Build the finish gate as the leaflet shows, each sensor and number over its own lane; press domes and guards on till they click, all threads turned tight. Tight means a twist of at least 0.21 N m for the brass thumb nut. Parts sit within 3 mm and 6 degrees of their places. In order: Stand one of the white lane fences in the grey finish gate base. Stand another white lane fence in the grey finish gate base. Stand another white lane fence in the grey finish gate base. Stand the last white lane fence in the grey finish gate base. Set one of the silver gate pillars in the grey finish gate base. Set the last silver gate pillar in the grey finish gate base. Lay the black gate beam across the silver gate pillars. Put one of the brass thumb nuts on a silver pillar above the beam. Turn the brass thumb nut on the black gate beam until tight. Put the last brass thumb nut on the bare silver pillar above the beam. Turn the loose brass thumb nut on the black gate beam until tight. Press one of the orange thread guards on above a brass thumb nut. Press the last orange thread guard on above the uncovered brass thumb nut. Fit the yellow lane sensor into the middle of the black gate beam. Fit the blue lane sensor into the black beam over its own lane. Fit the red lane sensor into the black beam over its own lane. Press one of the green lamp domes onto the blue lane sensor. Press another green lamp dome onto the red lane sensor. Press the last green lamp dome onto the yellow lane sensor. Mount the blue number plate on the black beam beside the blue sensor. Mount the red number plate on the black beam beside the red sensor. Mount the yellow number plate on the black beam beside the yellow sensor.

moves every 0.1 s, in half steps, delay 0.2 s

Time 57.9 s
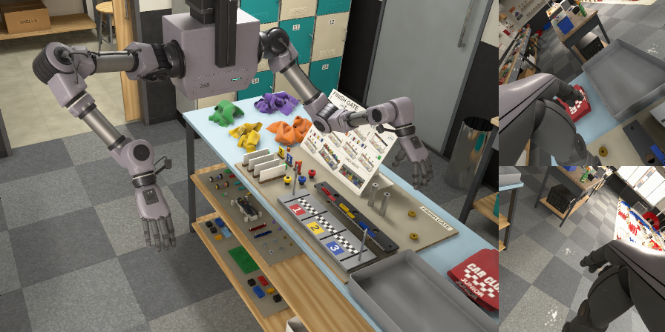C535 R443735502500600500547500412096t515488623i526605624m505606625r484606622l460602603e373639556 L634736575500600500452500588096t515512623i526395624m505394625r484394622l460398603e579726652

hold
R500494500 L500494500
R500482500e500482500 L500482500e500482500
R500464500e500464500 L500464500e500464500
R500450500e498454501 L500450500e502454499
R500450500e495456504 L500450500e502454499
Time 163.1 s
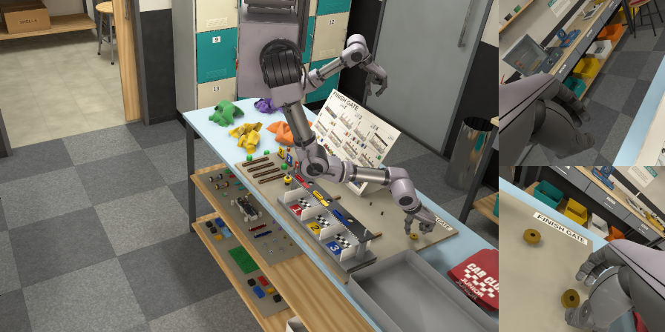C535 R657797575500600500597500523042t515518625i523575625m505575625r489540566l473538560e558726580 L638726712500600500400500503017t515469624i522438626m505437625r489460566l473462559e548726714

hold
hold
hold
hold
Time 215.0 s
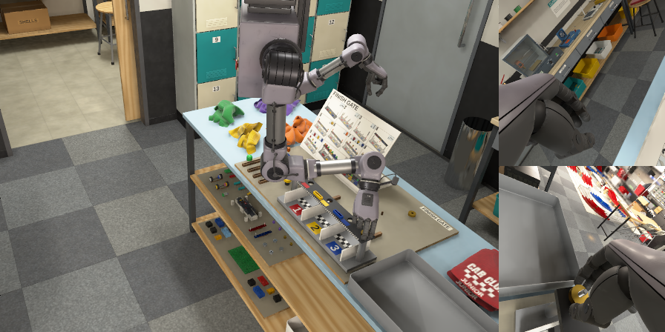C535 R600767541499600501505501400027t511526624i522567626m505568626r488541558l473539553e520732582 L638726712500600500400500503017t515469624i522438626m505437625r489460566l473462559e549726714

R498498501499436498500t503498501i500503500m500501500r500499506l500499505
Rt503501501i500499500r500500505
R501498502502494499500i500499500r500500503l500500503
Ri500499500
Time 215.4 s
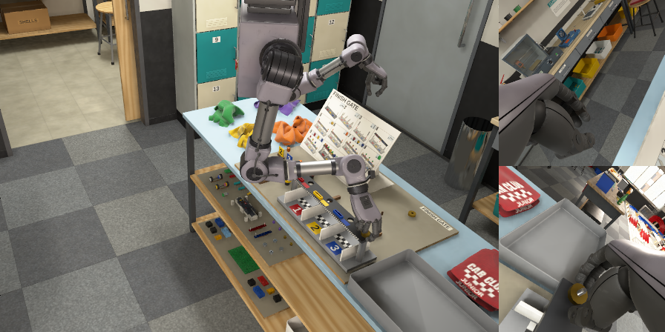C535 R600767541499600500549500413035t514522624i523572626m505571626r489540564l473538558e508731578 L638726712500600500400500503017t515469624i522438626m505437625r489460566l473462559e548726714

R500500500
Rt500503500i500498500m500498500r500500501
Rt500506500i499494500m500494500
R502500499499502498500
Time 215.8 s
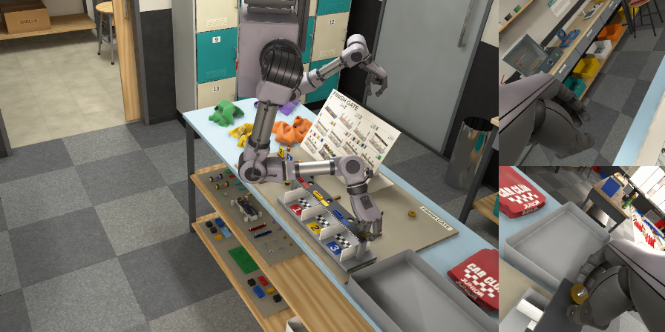C535 R600767541499600500550501413031t515524625i523570626m505570626r489540566l473538559e508731578 L638726712500600500400500503017t515469624i522438626m505437625r489460566l473462559e548726714

Rt500505500i499494500m500494500
Rt501507498i500497499m500497499
Rt502520494i499491497m500492496r500500497l500500498
R500502500500506500500t503530488i499486495m500487493
R500500500500528500500t503530488m500487494r500500497l500500497
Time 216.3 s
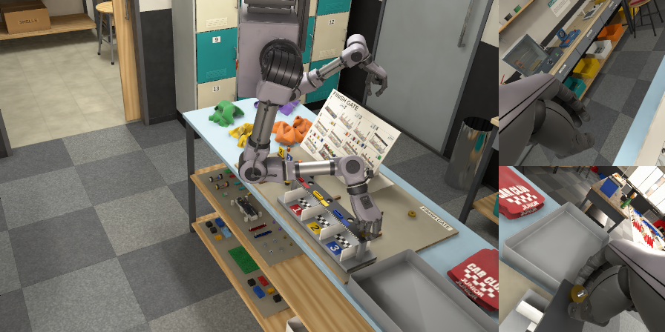C535 R600767541500600500549500413022t515528624i522564625m505565625r489540566l473538559e508731578 L638726712500600500400500503017t515469624i522438626m505437625r489460566l473462559e548726714

R499500498500552500500t504532488i499485495m500485494r500500497
R500500497500566500500t505535485i499482494m500482493r500500497l500500498
R497500497500570500500t508537483i499482493m500480491r500500497l500500498
R496500498500570503500t511536484i499485494m500481491r500500497l500500498
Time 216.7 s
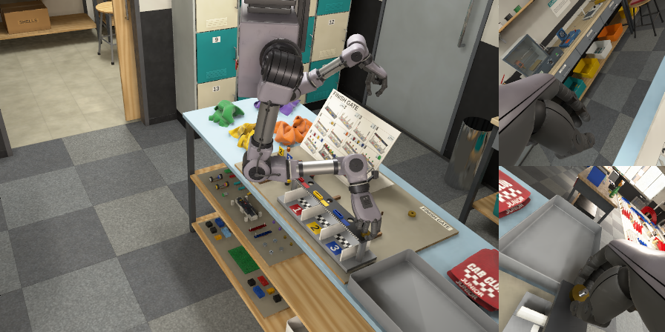C535 R600767541501600500524500403020t511529624i522563625m505566625r489540562l473538556e516732582 L638726712500600500400500503017t515469624i522438626m505437625r489460566l473462559e548726714

R494500500500568503500t513532487i499488496m500483493l500501498
R494500500500544503500t514529490i499490497m500485494r500501497l500501498
Rt515526491i499491497m500485494l500501498
R493500501t514524492i499492497m500487495l500501498
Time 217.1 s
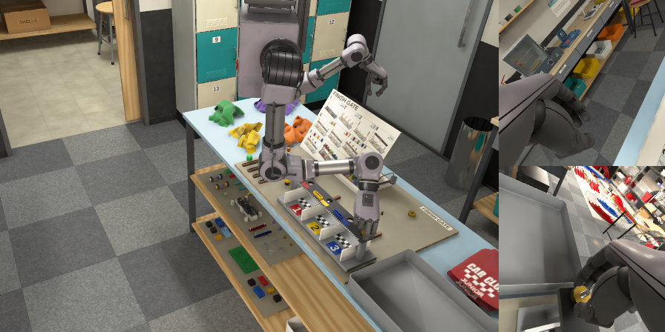C535 R601767541501600500476500403020t508529624i522562625m505567626r488541558l473539553e527732582 L638726711500600500400500503017t515469624i522438626m505437625r489460566l473462559e548726714

Rt513522493i499493498m500488495r500501499
Rt509516495i499495498m500490496
Rt502505499i500498499m500496499
Rt499500500i500499500m500499500r500499501l500499501
Rt499500500i500501500m500501500
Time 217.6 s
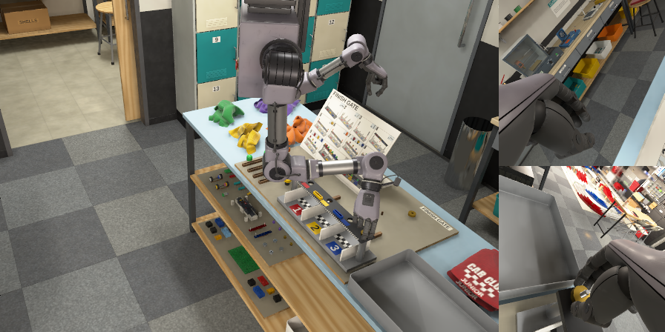C535 R601767541500600500475500403022t511528624i522563625m505567626r488542556l472540551e528732582 L638726712500600500400500503017t515469624i522438626m505437625r489460566l473462559e548726714

Rt500500499
R496502501500502500500t500500499m500501500
Rt500498500i500501500m500503500
Rt502493500i501506500m500506500r500500502l500500502
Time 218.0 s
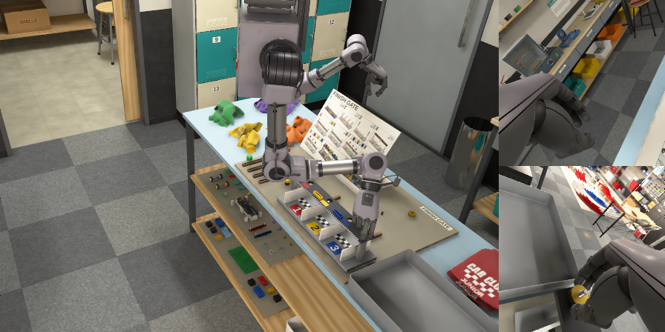C535 R600767541500600500474500403026t510526624i522565625m505568626r488541557l473539552e527732582 L638726712500600500400500503017t515469624i522438626m505437625r489460566l473462559e548726714

Rt504491501i501511500m500509500r500499505l500499504
Rm500506500r500499506l500499505
Rt502497500i500505500m500502499r500499506l500499504
Rt501500500i500501500m500499499r500500504l500500503
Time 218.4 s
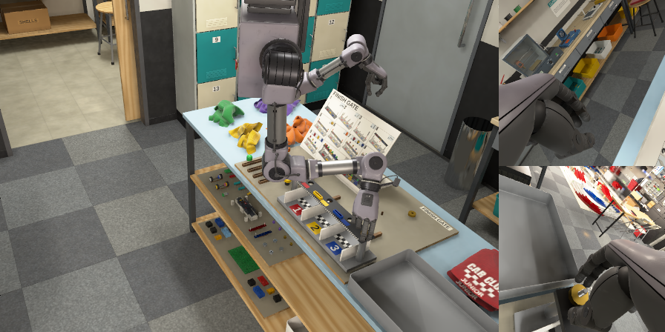C535 R600767541500600500474500404043t514518624i523575625m505577626r489540562l473538556e527732582 L638726712500600500400500503017t515469624i522438626m505437625r489460566l473462559e548726714

R500494500t501501500
R503468500500496500500
R510440502500488500500
R524436503500466500500
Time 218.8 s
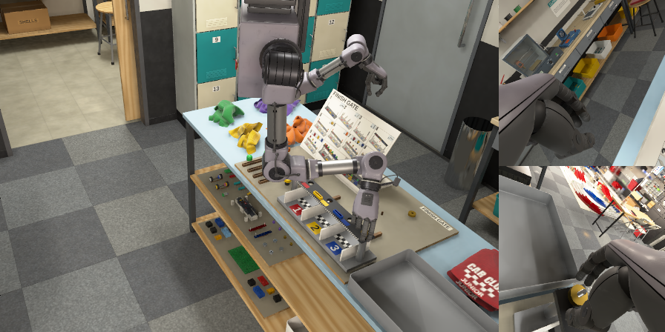C535 R600765541500600500475500403043t515518624i523576625m505576625r489540565l473538559e528732582 L638726712500600500400500503017t515469624i522438626m505437625r489460566l473462559e548726714

R536448506501444502500
R543454508501432502500
R546456508500432500500
R545458506499432498500
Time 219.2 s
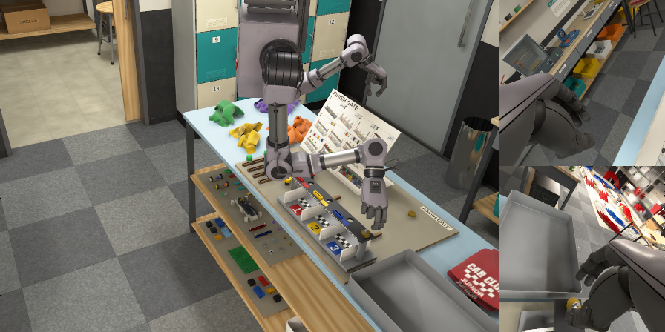C535 R607752542499600500511500401043t515518624i523576625m505576625r489540565l473538559e530732584 L638726712500600500400500503017t515469624i522438626m505437625r489460566l473462559e548726714

R545456506502432499500
R543458508502434499500
R546456508502432499500
R545456506500430500500
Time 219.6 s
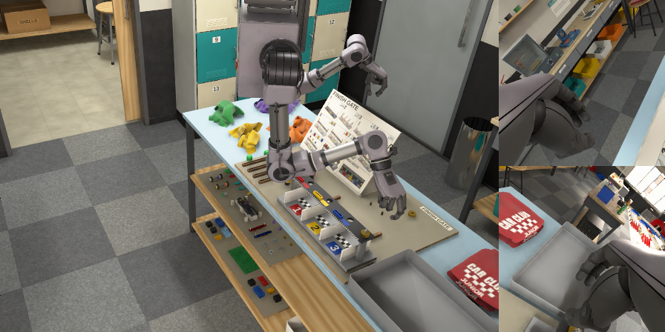C535 R618742544500600500563500422043t515518624i523576625m505576625r489540565l473538559e532732580 L638726712500600500400500503017t515469624i522438626m505437625r489460566l473462559e548726714

R544456505500432500500
R545456506502432499500
R546456508502430499500
R545458506502432499500
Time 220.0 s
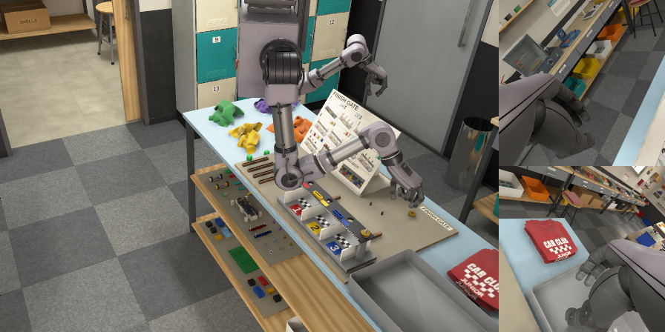C535 R626734545500600500590500457043t515518624i523576625m505576625r489540565l473538559e538731566 L638726712500600500400500503017t515469624i522438626m505437625r489460566l473462559e548726714

R539462506503442500500
R524476503503464500500
hold
hold
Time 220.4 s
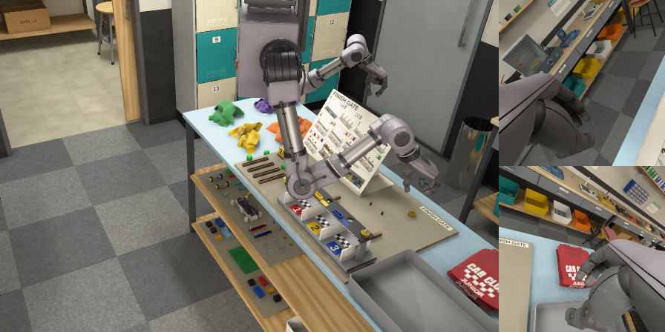C535 R634726547500600500600500497043t515518624i523576625m505576625r489540565l473538559e545726550 L638726711500600500400500503017t515469624i522438626m505437625r489460566l473462559e548726714

hold
R500500500500500500500 B500499499
B502492490
B507479473
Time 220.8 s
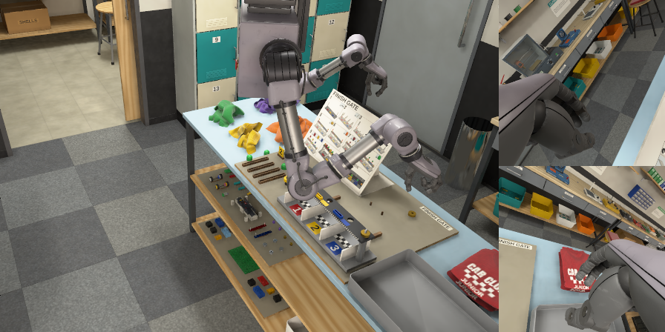C535 R634726546500600500600500497043t515518624i523576625m505576625r489540565l473538559e545726549 L638726711500600500400500503017t515469624i522438626m505437625r489460566l473462559e549726714

B511464456
B514453443
B514450439
B513453442
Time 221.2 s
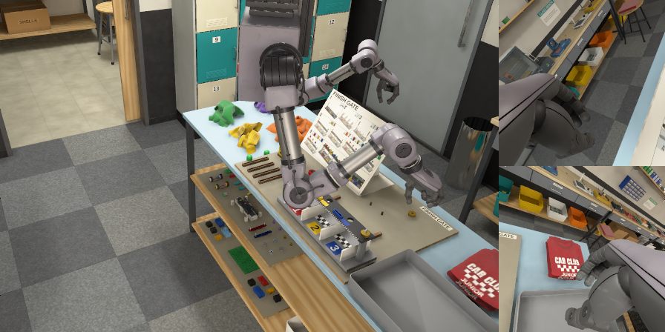C535 R627726520500600500599500486043t515518624i523576625m505576625r489540565l473538559e538726533 L650726683500600500401500514017t515469624i522438626m505437625r489460566l473462559e561726696

B511462452
B508476470
B503490488
hold
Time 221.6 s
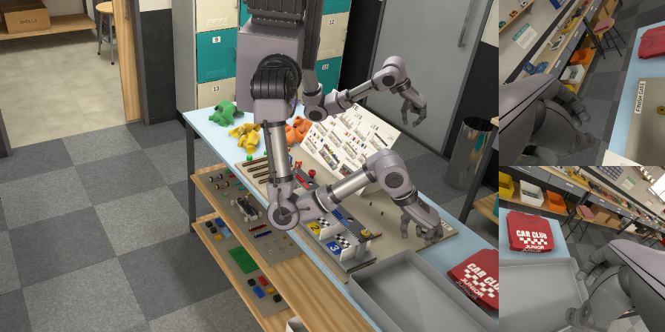C535 R613726488500600500596500472043t515518624i523576625m505576625r489540565l473538559e527726513 L660726646500600500404500528017t515469624i522438626m505437625r489460566l473462559e574726671

hold
hold
hold
hold
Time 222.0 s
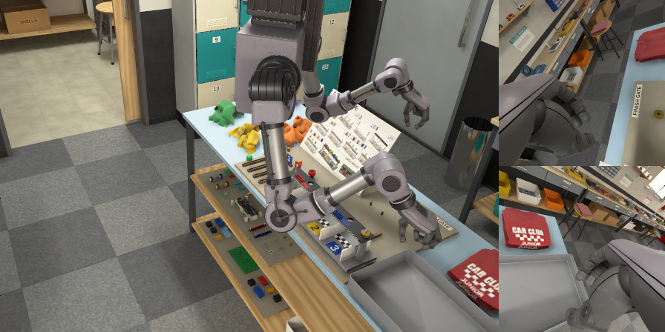C535 R613726488500600500596500471043t515518624i523576625m505576625r489540565l473538559e527726513 L659726646500600500404500528017t515469624i522438626m505437625r489460566l473462559e574726672

L501528483500506500500t500501500i500498500m500498500
L506560464500514500500t500505500i501495500m500495500
L505582448500518500500t500508500i501491500m500492500
L507592444500522500500t500511500i501490500m500490500
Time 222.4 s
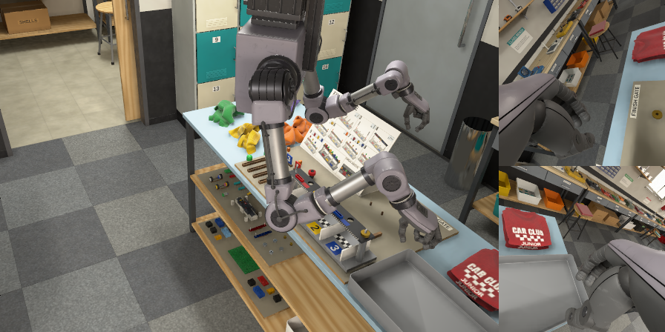C535 R613726488500600500596500471043t515518624i523576625m505576625r489540565l473538559e528726513 L660733642500600500406500533020t515471624i522436626m505435625r489460566l473462559e572728667

L506600439500524500500i501492500m500492500
L506600439500522500500
L506598439500522497500
L506600439500524497500
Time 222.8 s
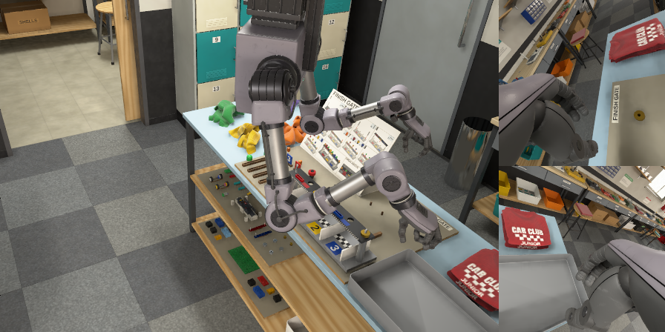C535 R613726488500600500596500471043t515518624i523576625m505576625r489540565l473538559e528726513 L662756628499600500413499550041t515481624i523425626m505425625r489460566l473462559e566730653

L507598441500522500500
L509600440500522500500
L507600438499524498500
L506596442499522498500
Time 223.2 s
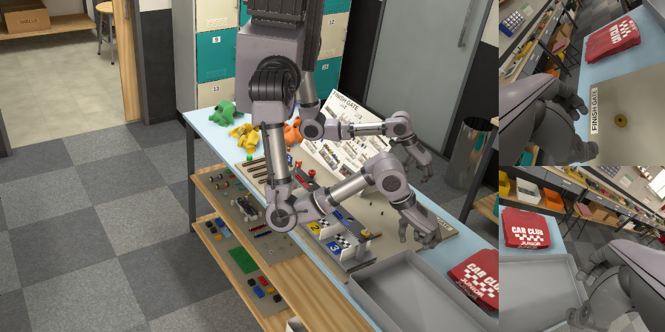C535 R613726488500600500596500471043t515518624i523576625m505576625r489540565l473538559e528726513 L663777615499600500423499564042t515481624i523425626m505424625r489460566l473462559e567730643

L506584455499516498500
L504564470500512497500
L501536486
hold
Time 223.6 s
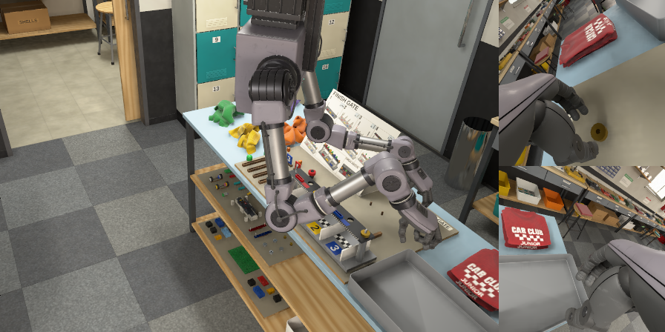C535 R613726488500600500596500471043t515518624i523576625m505576625r489540565l473538559e528726513 L664794606500600500431500573042t515481624i523425626m505424625r489460566l473462559e572728638

L501500502
L501500502
L500504500
L500522500498500501500
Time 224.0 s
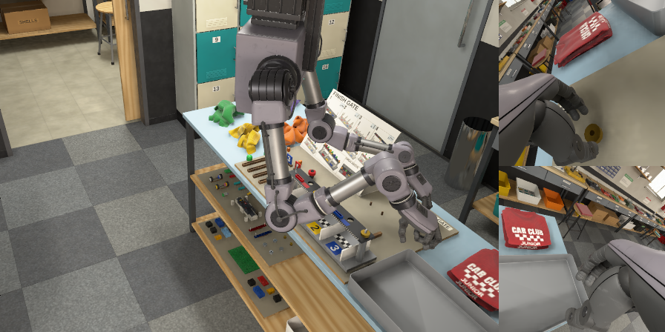C535 R613726488500600500596500471043t515518624i523576625m505576625r489540565l473538559e527726513 L664794606500600500431500573042t515481624i523425626m505424625r489460566l473462559e572728638

L501540502
L500530503
hold
hold
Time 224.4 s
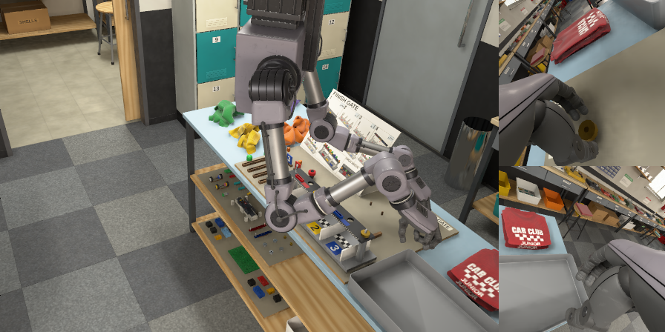C535 R613726488500600500596500471043t515518624i523576625m505576625r489540565l473538559e527726513 L664800606500600500431500573042t515481624i523425626m505424625r489460566l473462559e574727638

L500500500
Lt500497500i500503500m500502500
Lt500494500i499506500m500506500
Lt500494500i499506500m500509500
Lt500495500i499506500m500505500
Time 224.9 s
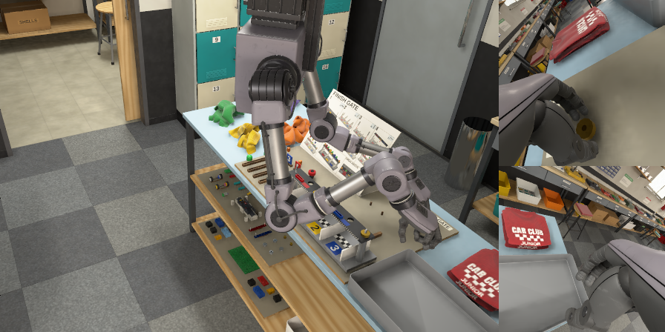C535 R613726488500600500596500471043t515518624i523576625m505576625r489540565l473538559e527726513 L664800606500600500431500573034t515478624i523429626m505428626r489460566l473462559e574727638

Lt500496500i499506500m500506500
Lt500496500
Lt500500499m500501500
Lt501489497i500506498m500505498r500500499l500500499
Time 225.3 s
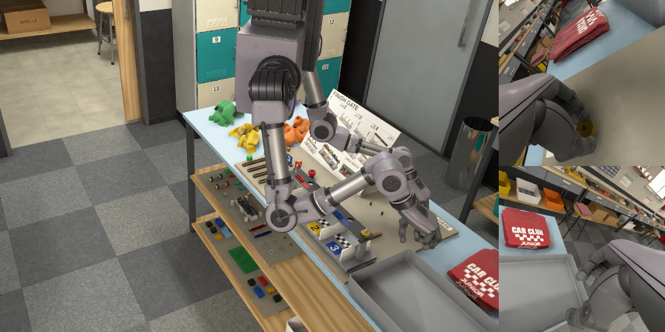C535 R613726488500600500596500471043t515518624i523576625m505576625r489540565l473538559e527726513 L664800606500600500431500573025t515474625i522434626m505434626r489460566l473462559e574727638

L500496500t502479493i499511496m500509495r500500497l500500497
L502472499t502475492i499513496m500511495
L502446499t502475491i499513496m500511495r500500497l500500498
L500428500t503473490i499514495m500512495r500500497l500500498
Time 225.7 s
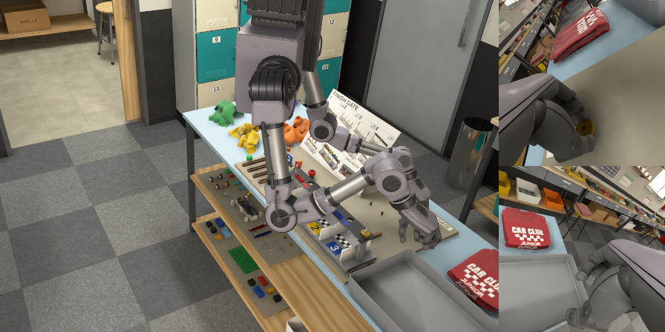C535 R613726488500600500596500471043t515518624i523576625m505576625r489540565l473538559e527726513 L664796606500600500431500573021t515471624i522436625m505435625r489460563l473462556e573727638

L500422500t503473490m500513495r500500497l500500498
L503420500t503475491i499513495m500512495r500500497l500500498
L501418502t503477492i499511496m500511495r500499497l500499498
L500420500t503481494i499510497m500509496l500499498
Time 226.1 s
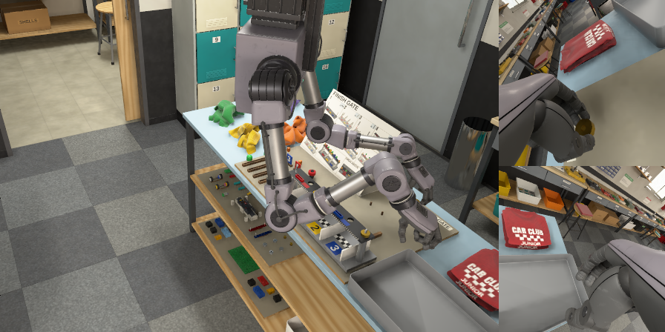C535 R613726488500600500596500471043t515518624i523576625m505576625r489540565l473538559e527726513 L664781606500600500431500573020t514471624i522437625m505435625r489460560l473462554e570728637

L500420500t503483495i499508498m500508497r500499498l500499498
L502418499t502484496r500499498l500499498
L502420499t501485496m500507498
L502426499t501486496i499508498r500499499l500499499
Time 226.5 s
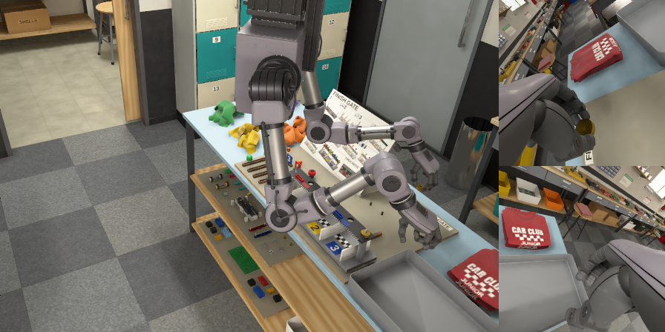C535 R613726488500600500596500471043t515518624i523576625m505576625r489540565l473538559e527726513 L664762606500600500431500573021t515472624i522436625m505435625r488458557l472461552e571728636

L501438502i499507498m500506498r500499499
L500464500t502487497
hold
Lt502486496m500507497
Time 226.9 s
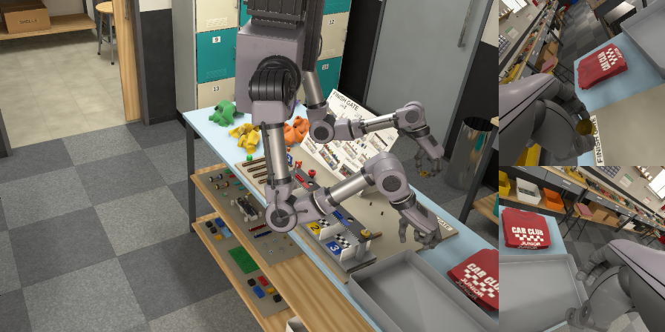C535 R613726488500600500596500471043t515518624i523576625m505576625r489540565l473538559e527726513 L664751606500600500431500573021t515472624i522436625m505435625r488457556l472460551e574726634

L501500502t501486496
hold
B495498498
B486494494
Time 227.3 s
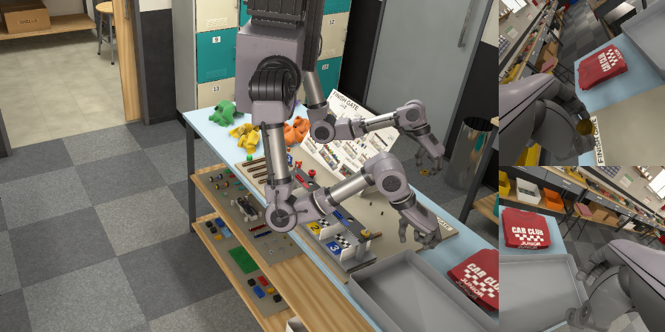C535 R613726488500600500596500471043t515518624i523576625m505576625r489540565l473538559e527726513 L664751606500600500431500573021t515472624i522436625m505435625r488457556l472460551e574726634

B476489489
B467484485
B459481482
B451478479
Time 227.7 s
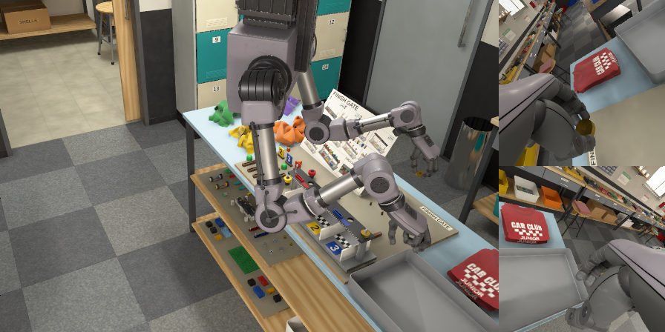C535 R600726484500600500595500469043t515518624i523576625m505576625r489540565l473538559e515726512 L655751601500600500434500575021t515472624i522436625m505435625r488457556l472460551e565726631

B445475476
B442473474
B440472473
B439472473
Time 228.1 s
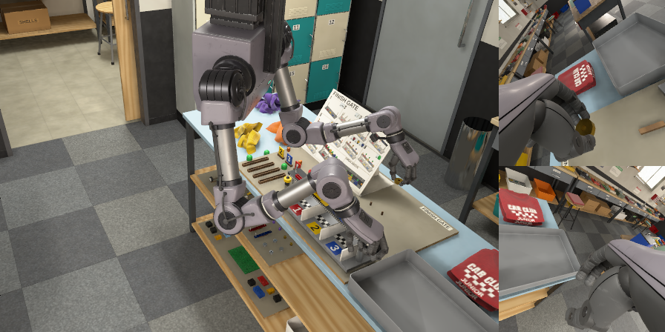C535 R566726475500600500593500462043t515518624i523576625m505576625r489540565l473538559e484726509 L629751588500600500439500579021t515472624i522436625m505435625r488457556l472460551e542726625

B439473473
B442474474
B445475475
B451477478
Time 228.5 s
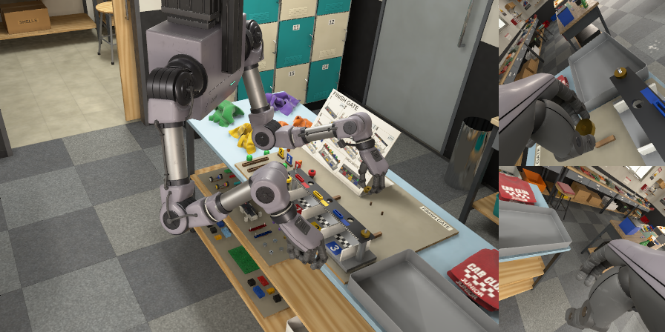C535 R527726469500600500589500455043t515518624i523576625m505576625r489540565l473538559e448726509 L599751576500600500446500584021t515472624i522436625m505435625r488457556l472460551e515726620

B457480481
B466484485
B475488488
B484492492
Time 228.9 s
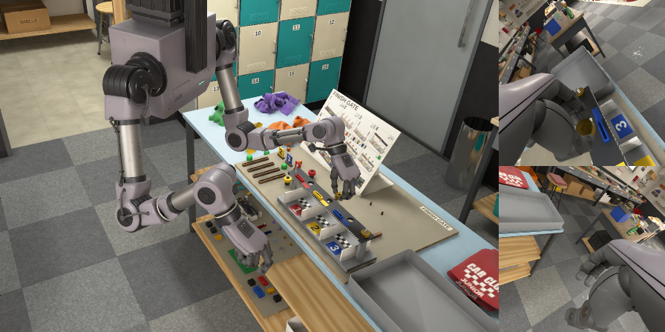C535 R499726466500600500586500450043t515518624i523576625m505576625r489540565l473538559e422726511 L577751569500600500451500587021t515472624i522436625m505435625r488457556l472460551e496726617

hold
hold
hold
hold
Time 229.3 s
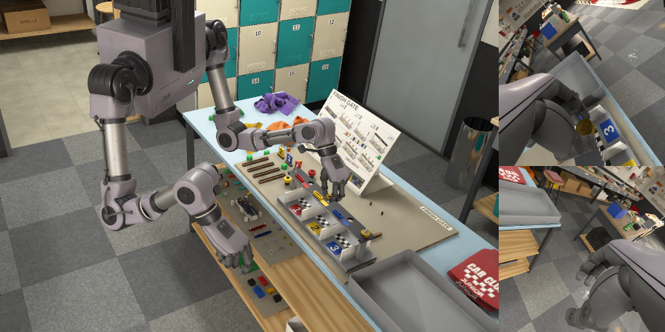C535 R493726465500600500586500448043t515518624i523576625m505576625r489540565l473538559e416726511 L572751567500600500452500588021t515472624i522436625m505435625r488457556l472460551e491726617

hold
hold
L510502531500476500500
L521504564500450500500
L523506585500434500500
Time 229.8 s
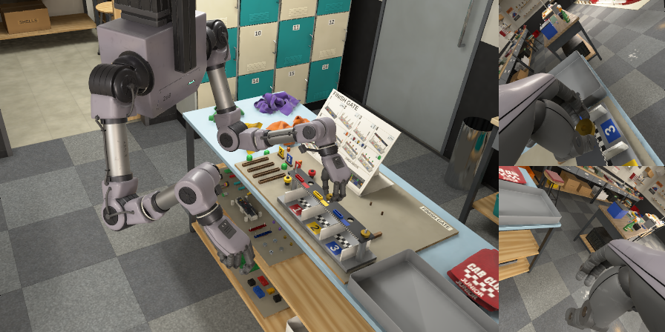C535 R493726465500600500586500448043t515518624i523576625m505576625r489540565l473538559e416726511 L573751569500600500446500584021t515472624i522436625m505435625r488457556l472460551e491727618

L523504588500426500500
L517506591502422499500
L509506587502424499500
L496506585502422499500
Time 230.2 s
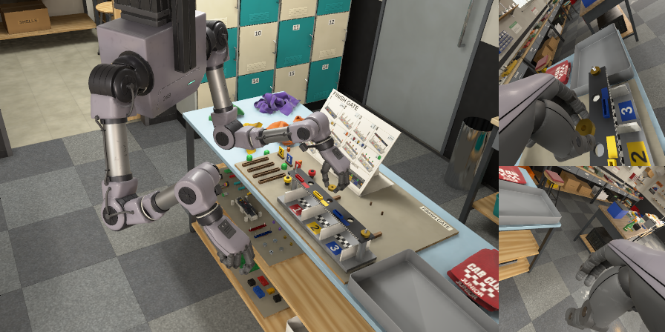C535 R493726465500600500586500448043t515518624i523576625m505576625r489540565l473538559e416726511 L578752588500600499411500546021t515472624i522436625m505435625r488457556l472460551e486730627

L487506583502422499500
L474506577502422499500
L465506573502424499500
L451506569503424500500
